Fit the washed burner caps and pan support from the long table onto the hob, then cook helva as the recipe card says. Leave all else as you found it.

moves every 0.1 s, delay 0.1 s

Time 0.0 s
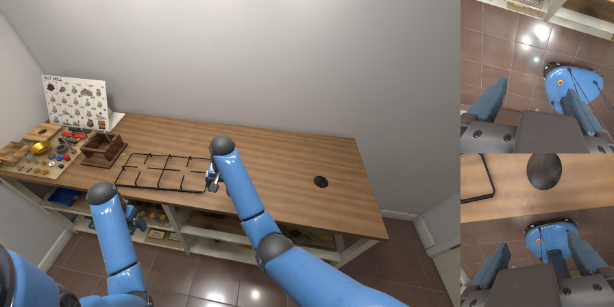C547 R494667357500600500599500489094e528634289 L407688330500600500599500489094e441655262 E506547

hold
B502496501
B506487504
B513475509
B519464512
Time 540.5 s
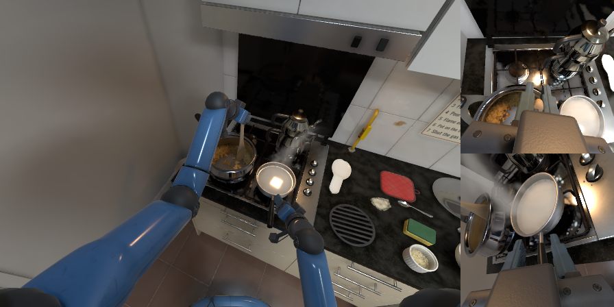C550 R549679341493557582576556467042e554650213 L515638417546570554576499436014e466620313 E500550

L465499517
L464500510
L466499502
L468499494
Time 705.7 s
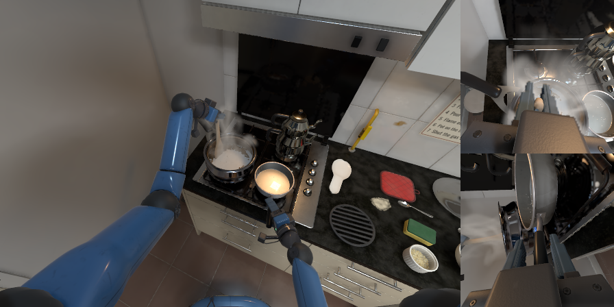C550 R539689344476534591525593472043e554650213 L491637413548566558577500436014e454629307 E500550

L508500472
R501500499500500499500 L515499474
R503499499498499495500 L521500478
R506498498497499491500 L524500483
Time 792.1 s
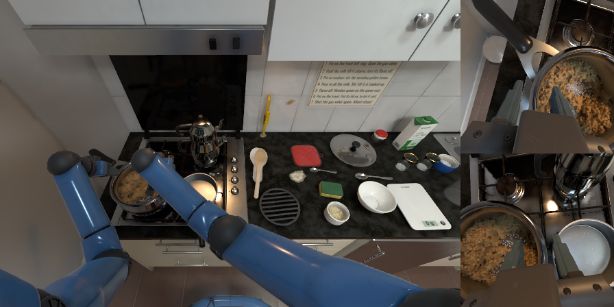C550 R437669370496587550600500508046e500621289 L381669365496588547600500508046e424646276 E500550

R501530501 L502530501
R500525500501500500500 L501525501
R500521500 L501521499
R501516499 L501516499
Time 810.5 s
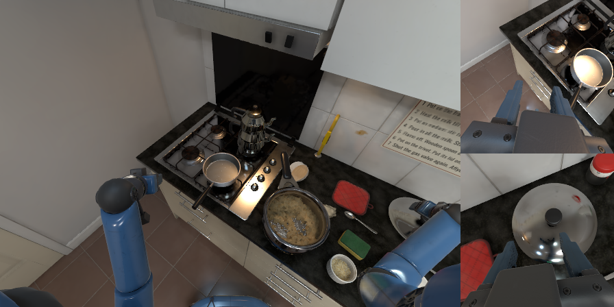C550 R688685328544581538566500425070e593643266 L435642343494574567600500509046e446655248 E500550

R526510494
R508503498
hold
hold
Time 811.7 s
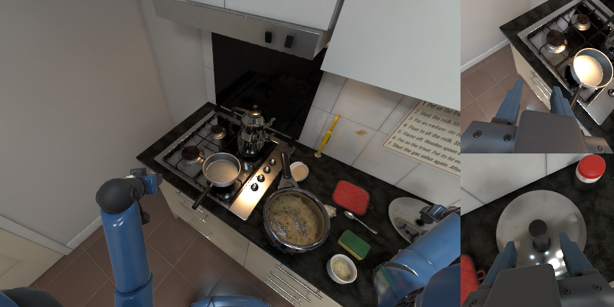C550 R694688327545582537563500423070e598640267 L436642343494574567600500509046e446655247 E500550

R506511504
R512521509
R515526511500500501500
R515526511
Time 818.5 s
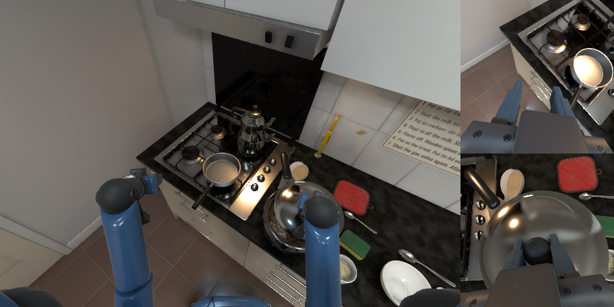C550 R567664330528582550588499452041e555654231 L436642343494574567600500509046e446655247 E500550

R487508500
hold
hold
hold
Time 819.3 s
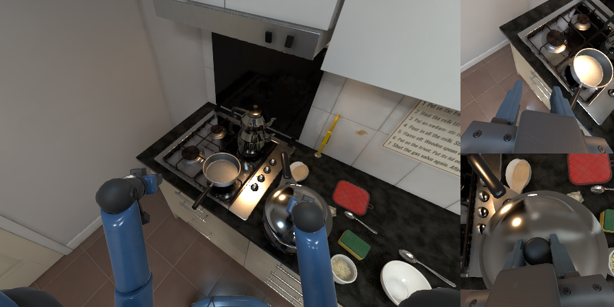C550 R564672331526582551589500454041e555654227 L436642343494574567600500509046e446655247 E500550

R500511500
R499508499
R499504499
hold
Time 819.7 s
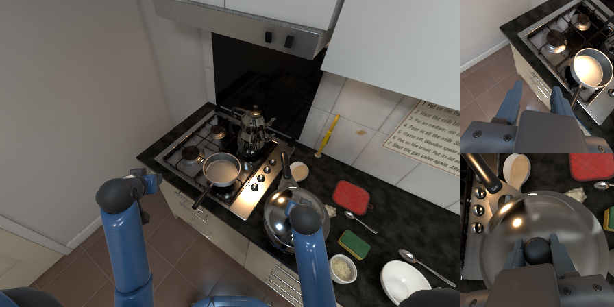C550 R564676331526582551589500454041e555653226 L435642343494574567600500509046e446655247 E500550

hold
R500500500500500500519
hold
hold
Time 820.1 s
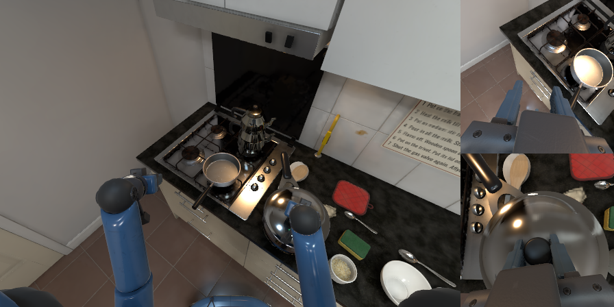C550 R564676331527582551589500454048e556653226 L436642343494574567600500509046e446655248 E500550

hold
hold
hold
hold
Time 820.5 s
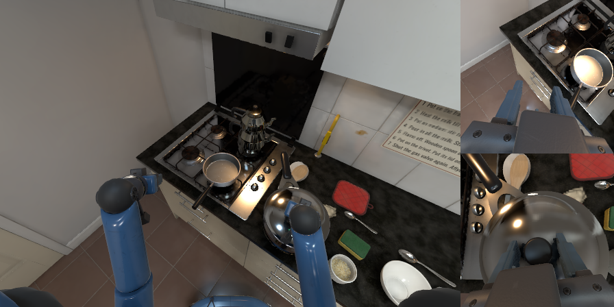C550 R564676331526582551589500454060e556653226 L436642343494574567600500509046e446655247 E500550

hold
R497483493500500500482
R494468487
R496466491501500500500
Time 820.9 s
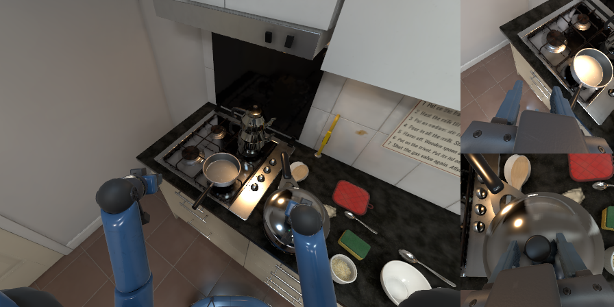C550 R562669328526582551589500454060e556653226 L435642343494574567600500509046e446655247 E500550

R501472501502501499500
R510483518503501498500
R518494533504501497500
R523499542505502497500
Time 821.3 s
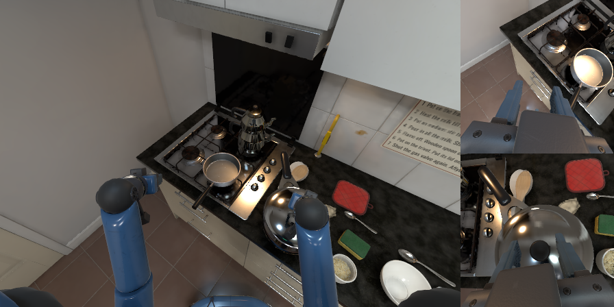C550 R566661335529579554588500453043e555655235 L436642343494574567600500509046e446655248 E500550

R525501545505502497500
R526501545505502496500
R525501545506502496500
R525500545506502496500
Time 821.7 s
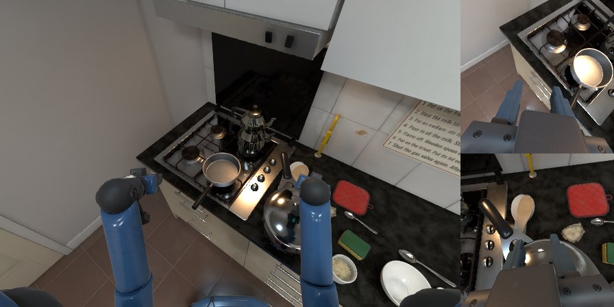C550 R577662355535573559587499450042e554655249 L436642343494574567600500509046e446655247 E500550

R525500545506502496500
R525501545506502497500
R525502545506502497500
R525501545506502497500
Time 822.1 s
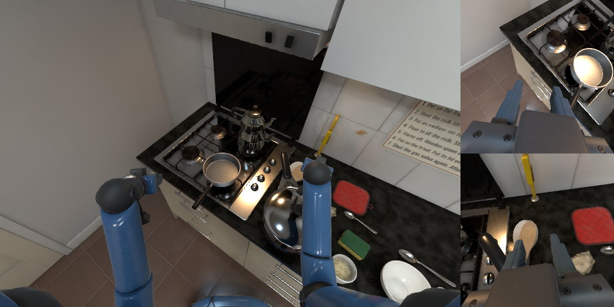C550 R589662375540566563585499447042e556653264 L436642343494574567600500509046e446655247 E500550

R525501545506502496500
R525501544506502496500
R525501544506502497500
R525501545506502497500
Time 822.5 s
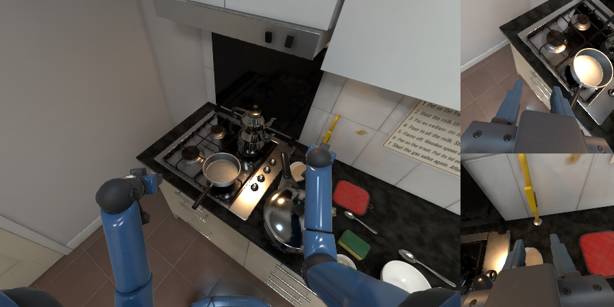C550 R600663394546558567583500444042e560648278 L436642343494574567600500509046e446655247 E500550

R524501545505501496500
R523502542505501497500
R522504539505502498500
R519508533503501498500
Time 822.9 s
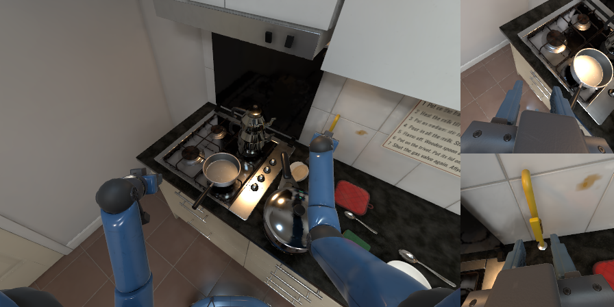C550 R611664413550551570581500442042e565639294 L436642343494574567600500509046e446655247 E500550

R516511526
R513512519501500500500
R508509513
R503505506
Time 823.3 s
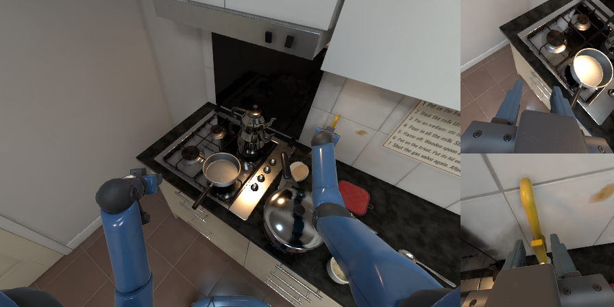C550 R617668422551550570581500442042e568630303 L435642343494574567600500509046e446655247 E500550

hold
hold
hold
R500500500500500500460
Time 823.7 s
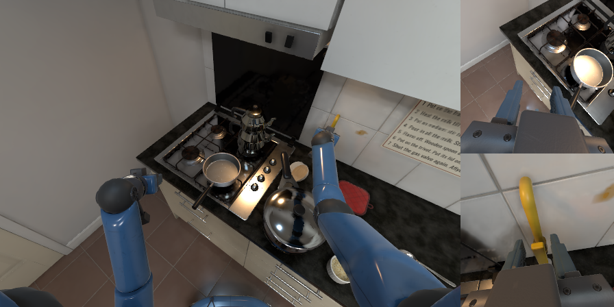C550 R617669423551550571581500442042e569630304 L436642343494574567600500509046e446655248 E500550

R500500500500500500460
R500500500500500500460
hold
R500500500500500500468
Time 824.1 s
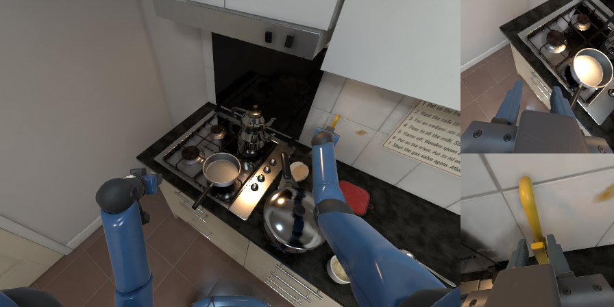C550 R617669422551550570581500441021e569630304 L436642343494574567600500509046e446655247 E500550

hold
hold
hold
hold
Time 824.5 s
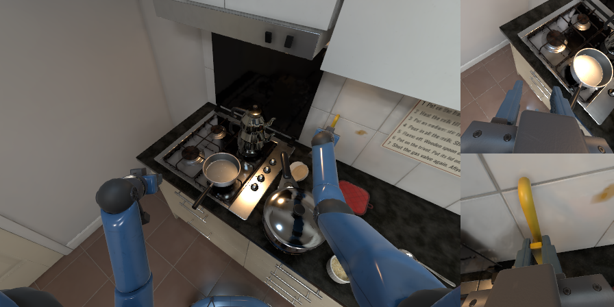C550 R617669423551549571581500442018e569630304 L435642343494574567600500509046e446655248 E500550

hold
hold
hold
R502501499504504506500
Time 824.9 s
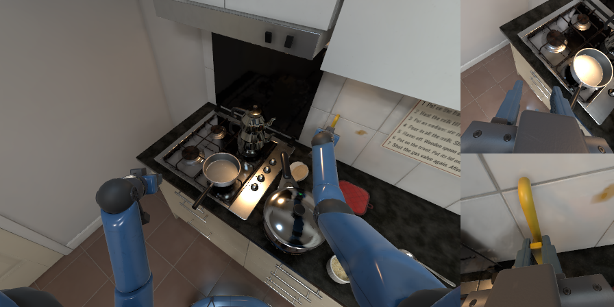C550 R617669423551549571581500442018e569630304 L435642343494574567600500509046e446655248 E500550

R505501497508508512500
R507502496510510516500
R507503495511512517500
R507503495511512517500
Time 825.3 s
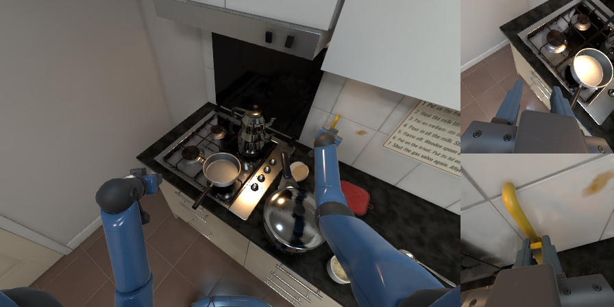C550 R620669421550549571573520435019e570631302 L436642343494574567600500509046e446655248 E500550

R507504495510512517500
R507505495510512518500
R507505495511512518500
R506506495511512517500
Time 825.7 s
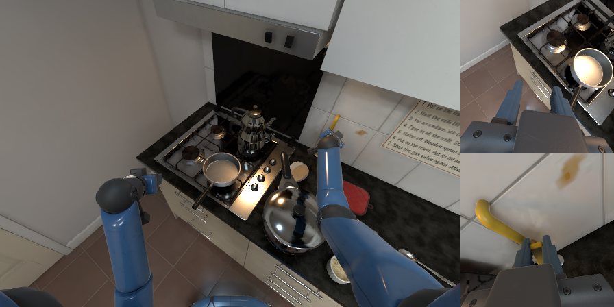C550 R623670419550549571557544430019e571632301 L436642343494574567600500509046e446655248 E500550

R506507496510512517500
R506508496510512517500
R506508496511512517500
R505509496511511516500
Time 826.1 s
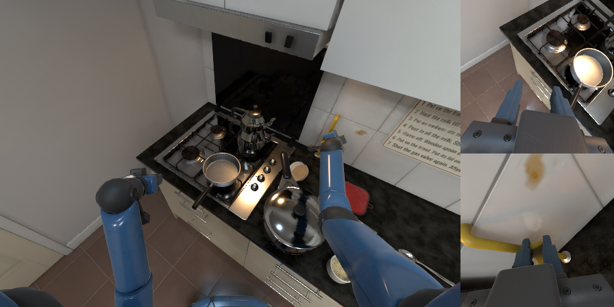C550 R626673417551550570535563431020e572633300 L436642343494574567600500509046e446655248 E500550

R505510497511511516500
R504511497512512516500
R504511498512512515500
R503511498512511515500
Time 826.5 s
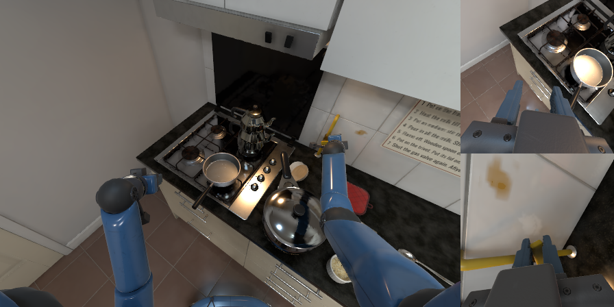C550 R628676415550550570510577437020e573633300 L436642343494574567600500509046e446655248 E500550

R503512499512511515500
R502513499512512515500
R501513500511512515500
R501513501511512515500
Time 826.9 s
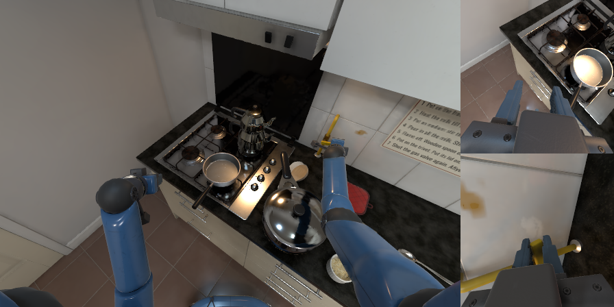C550 R629681414550550571482586452020e574633300 L435642343494574567600500509046e446655248 E500550

R500514502511511514500
R499514503508508510500
R498514503504505506500
R498513503
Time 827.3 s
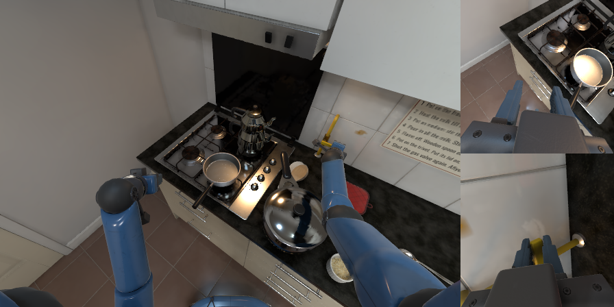C550 R630684416551548571471588462020e575631303 L436642344494574567600500509046e446655250 E500550

hold
hold
hold
R499507503498501502520
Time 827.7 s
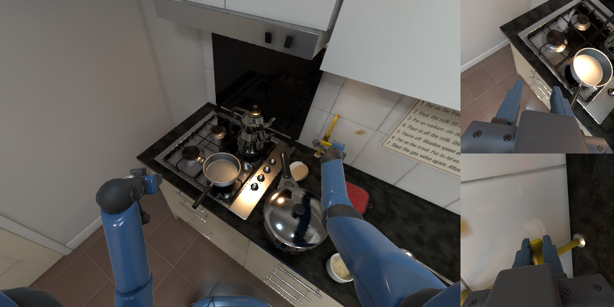C550 R629684415551548571471588462020e575631303 L436642344494574567600500509046e446655249 E500550

R500502503497500501500
R499501503
hold
R499501503500500500500
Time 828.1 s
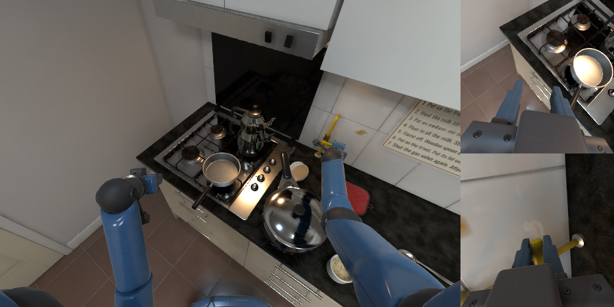C550 R629684414551550570471587460035e574632300 L435642343494574567600500509046e445655248 E500550

hold
hold
R501499499
hold
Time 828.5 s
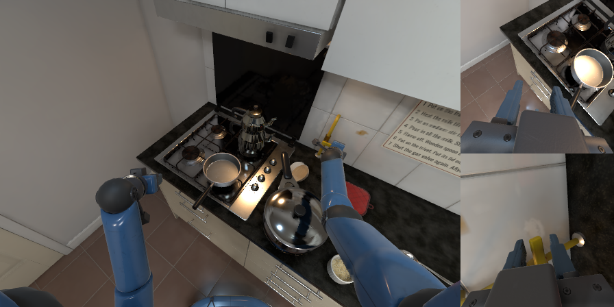C550 R629684414551550570471587460040e574632301 L436642343494574567600500509046e446655248 E500550

hold
hold
hold
R492492489
